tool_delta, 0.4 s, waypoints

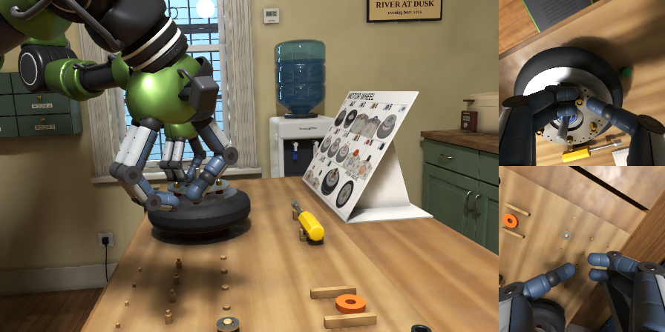R -76 116 413, 0 100 0, -81 0 -59, 16, tips 0 -17 130, 12 16 131, -12 16 131. L -133 177 817, 1 100 -1, 40 1 92, 10, tips 0 14 129, 12 -13 131, -12 -13 131. Base. Camera 284, -1 18 98, 100 4 0

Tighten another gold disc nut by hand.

R499500500500500500501t500501500i500500500m500500500 L502500500499501467499t500499500i500500500m500500500 B500500500
